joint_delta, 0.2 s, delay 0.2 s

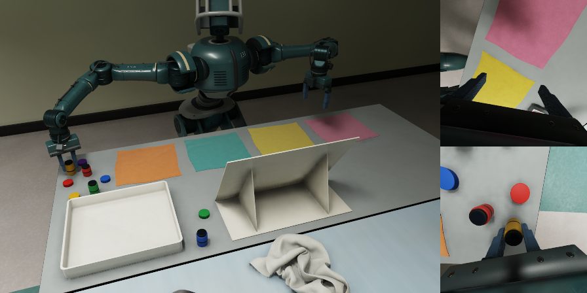R joints 77 118 -96 71 101 -76 -50, 100 -743 37, 0 0 -100, 2 -100 0, 34. L joints 97 59 -82 115 -80 102 -33, 399 250 170, -1 0 -100, 100 0 -1, 110. Torso joints 255. Base. Camera 1371 -813 807, -73 43 -53, 52 85 -2

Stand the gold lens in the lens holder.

R495504515503498490501466 L500501500500500500500500 B500500500
